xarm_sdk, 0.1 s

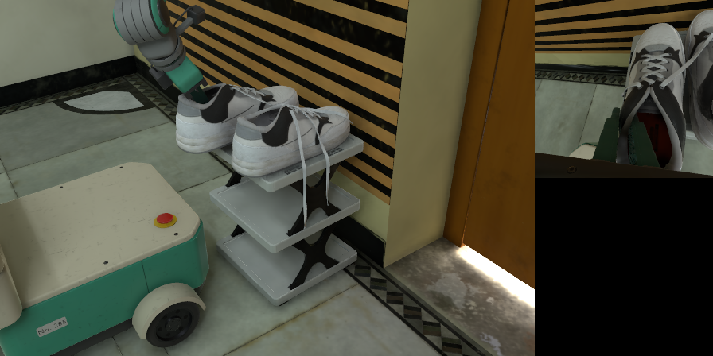R 204 -44 421, 47 34 -81, 8 -94 -34, 14. Camera -215 -977 885, 43 72 -54, 84 -54 -5
arm.set_servo_cartesian([203.7, -43.9, 420.5, -157.1, -28.1, -6.6])
arm.set_gripper_position(92)

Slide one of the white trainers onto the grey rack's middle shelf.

arm.set_servo_cartesian([152.9, -45.8, 420.2, -156.8, -29.8, -6.7])
arm.set_gripper_position(0)
